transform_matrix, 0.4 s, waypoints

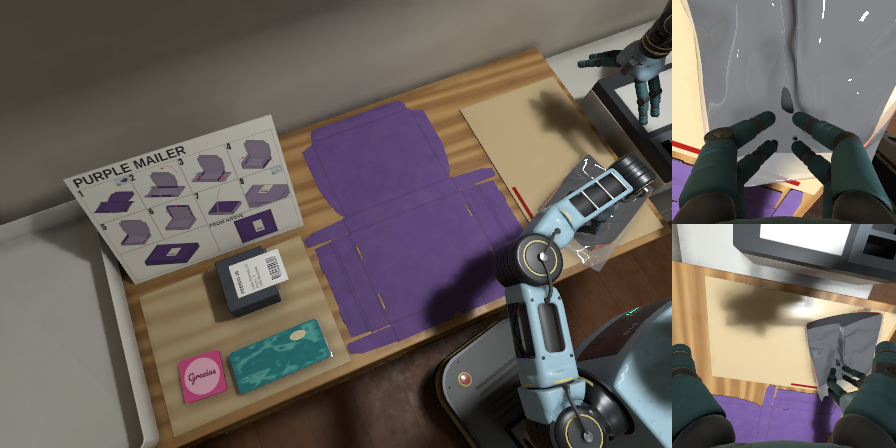R 501 -373 200, 0 0 -100, -100 2 0, 112, tips 18 -94 113, 19 92 114, -19 93 114, -19 -93 114. L 334 -195 26, 0 0 -100, -98 -21 0, 17, tips 18 16 131, 19 -17 131, -19 -17 131, -19 16 131. Base. Camera 310 518 1030, 31 -21 -93, -56 -83 0
right matrix: -0.020 -1.000 0.000 0.501 -1.000 0.020 0.004 -0.373 -0.004 0.000 -1.000 0.200; gripper: 0.112; thumb: 0.018 -0.094 0.113; index: 0.019 0.092 0.114; middle: -0.019 0.093 0.114; ring: -0.019 -0.093 0.114
left matrix: 0.210 -0.978 0.000 0.334 -0.978 -0.210 -0.001 -0.195 0.001 0.000 -1.000 0.026; gripper: 0.017; thumb: 0.018 0.016 0.131; index: 0.019 -0.017 0.131; middle: -0.019 -0.017 0.131; ring: -0.019 0.016 0.131
base: 0.000 0.000 0.000

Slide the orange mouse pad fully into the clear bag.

right thumb: 0.018 -0.095 0.112; index: 0.019 0.094 0.113; middle: -0.019 0.094 0.113; ring: -0.019 -0.094 0.112
left matrix: 0.210 -0.978 0.001 0.333 -0.978 -0.210 -0.003 -0.195 0.003 0.000 -1.000 0.023; gripper: 0.018; thumb: 0.018 0.018 0.132; index: 0.019 -0.018 0.131; ring: -0.019 0.017 0.131
